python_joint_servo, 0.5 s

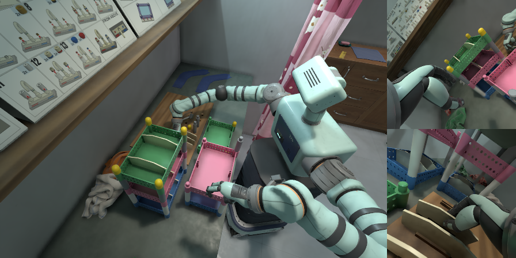R joints 59 50 -42 68 128 -80 -22, 576 -205 54, -20 19 -96, 46 89 8, 0, tips 13 31 104, 20 42 106, 5 43 105. L joints 131 103 -96 121 115 -56 36, 487 258 388, 27 -11 -96, -85 45 -29, 38, tips 12 -14 104, 20 -65 105, 6 -65 105. Torso joints 205. Base. Camera 604 448 935, -10 -64 -76, -99 12 3
right.servo_j([1.021, 0.873, -0.739, 1.188, 2.242, -1.389, -0.380])
right.gripper.move(0.000)
right.move_thumb(0.013, 0.031, 0.104)
right.move_index(0.020, 0.042, 0.106)
right.move_middle(0.005, 0.043, 0.105)
left.servo_j([2.281, 1.804, -1.673, 2.110, 2.000, -0.978, 0.632])
left.gripper.move(0.038)
left.move_thumb(0.012, -0.014, 0.104)
left.move_index(0.020, -0.065, 0.105)
left.move_middle(0.006, -0.065, 0.105)
torso.move(0.205)
base.move(0.000, 0.000, 0.000)

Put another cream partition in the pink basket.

right.servo_j([1.040, 0.902, -0.736, 1.225, 2.258, -1.407, -0.336])
right.move_thumb(0.014, 0.040, 0.101)
right.move_index(0.019, 0.037, 0.104)
right.move_middle(0.005, 0.039, 0.103)
left.servo_j([2.282, 1.805, -1.673, 2.111, 2.000, -0.979, 0.632])
left.gripper.move(0.039)
left.move_thumb(0.013, -0.014, 0.104)
